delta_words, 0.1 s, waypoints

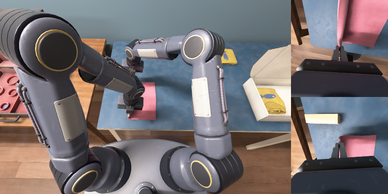R -84 639 514, -17 98 14, 99 17 1, 4. L -84 639 281, -17 98 0, 98 17 -1, 4. Base. Head 0 60. Camera 737, 0 87 49, 100 0 0

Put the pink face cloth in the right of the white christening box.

R right 46 up 1 away 1 tipnear 1 tipleft 4 close 3 L right 46 away 1 tipleft 2 close 3 B500501500 E497499
